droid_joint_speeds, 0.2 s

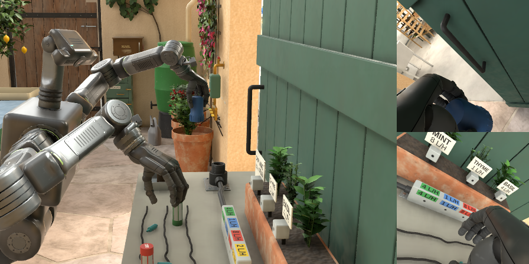R joints 133 88 -95 141 -106 92 -113, 378 -342 131, 8 -2 -100, 95 -30 8, 42, tips 15 18 124, 21 75 125, 4 75 125, -12 76 122, -27 78 109. L joints 151 64 -117 100 81 -90 62, 507 410 219, -1 0 -100, -84 -54 0, 40, tips 16 -19 124, 21 -74 126, 3 -75 126, -13 -68 121, -27 -70 109. Torso joints 183. Base. Camera 369 -1432 548, 8 97 -23, 100 -8 0

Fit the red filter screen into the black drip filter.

[0.01, 0.79, 0.13, -0.19, 0.02, -0.10, -0.93, 0.56, 0.000, 0.000, 0.000, 0.000, 0.000, 0.000, 0.000, 0.000, 0.000, 0.000, 0.000, 0.000, 0.000, 0.000, 0.000, 0.00, 0.00, 0.00, 0.00, 0.00, 0.00, 0.00, 0.74, 0.000, 0.000, 0.000, 0.000, 0.000, 0.000, 0.000, 0.000, 0.000, 0.000, 0.000, 0.000, 0.000, 0.000, 0.000, 0.000, 0.000, 0.000, 0.00]
